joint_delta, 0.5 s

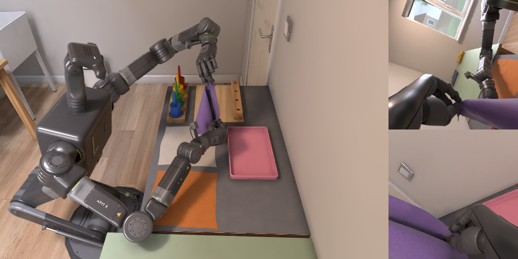R joints 74 18 -59 96 48 -29 97, 583 146 149, -9 98 -17, 100 9 0, 0, tips 15 43 125, 22 53 126, 4 49 126, -12 46 122, -28 49 109. L joints 126 49 -78 75 146 -77 -78, 553 168 333, 37 -46 -81, 34 88 -34, 0, tips 19 -49 121, 26 -59 126, 5 -45 121, -10 -43 56, -22 -41 51. Torso joints 136. Base. Camera 633 -726 891, -12 73 -67, 99 14 -4

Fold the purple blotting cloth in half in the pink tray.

R526515493515506459495500t504533482i497479490m501489494r500500500l500500500 L510514492517484527548500t500478487i494518492m500507496r500500500l500500500 B500500500
